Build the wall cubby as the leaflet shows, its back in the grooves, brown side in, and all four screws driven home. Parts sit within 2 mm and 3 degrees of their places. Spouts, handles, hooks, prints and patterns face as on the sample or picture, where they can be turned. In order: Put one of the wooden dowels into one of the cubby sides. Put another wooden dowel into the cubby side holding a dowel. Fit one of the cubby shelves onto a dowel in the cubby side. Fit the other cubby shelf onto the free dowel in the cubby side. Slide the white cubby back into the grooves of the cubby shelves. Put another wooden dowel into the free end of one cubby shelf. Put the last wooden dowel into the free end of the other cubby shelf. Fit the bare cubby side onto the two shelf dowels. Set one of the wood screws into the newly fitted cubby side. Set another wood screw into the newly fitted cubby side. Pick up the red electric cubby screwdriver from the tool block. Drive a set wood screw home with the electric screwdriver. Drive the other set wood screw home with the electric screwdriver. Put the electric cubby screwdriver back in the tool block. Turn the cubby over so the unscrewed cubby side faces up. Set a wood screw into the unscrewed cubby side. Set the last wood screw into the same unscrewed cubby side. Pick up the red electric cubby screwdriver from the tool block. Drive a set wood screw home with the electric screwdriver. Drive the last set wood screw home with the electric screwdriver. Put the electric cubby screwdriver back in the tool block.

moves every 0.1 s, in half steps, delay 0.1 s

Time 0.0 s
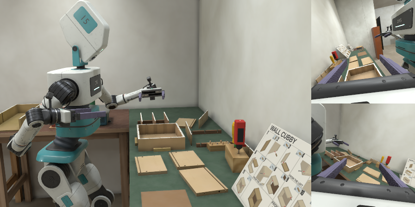C511 R437578585579507561561493421128e343617591 L494586707499507400400508501128e423604778

hold
R500494500 L500494500
R500480500e499482498 L500480500e500482500
R500464500e500464500 L500464500e500464500
R500456500e500456500 L500454500e500456500
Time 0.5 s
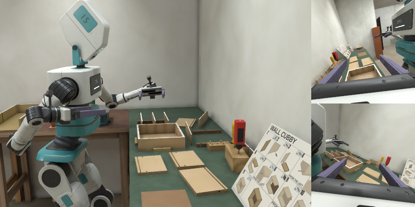C511 R437575585579507561561493421128e343615590 L494583707499507400400508501128e423603778

R500454500e500458496 L500454500e501456502
R500458500e501460497 L500458500e500458500
R500470500e501462509 L500470500e496464498
R500486500e502478511 Le496480498
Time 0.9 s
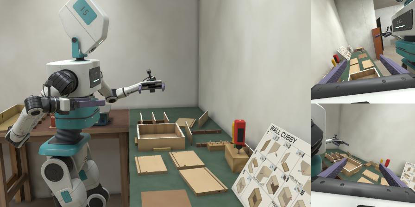C511 R437565585579507561561493421128e343606589 L494573707499507400400508502128e424593778

hold
hold
hold
hold
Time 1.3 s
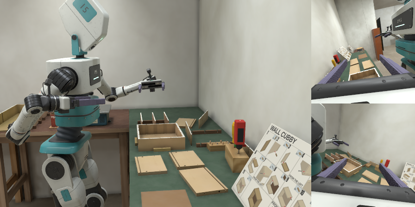C511 R437564585579507561561493421128e344603591 L494573707499507400400508501128e423590778

B501500501
B505500511
B512500528
L501500502 B518501544
B521501550
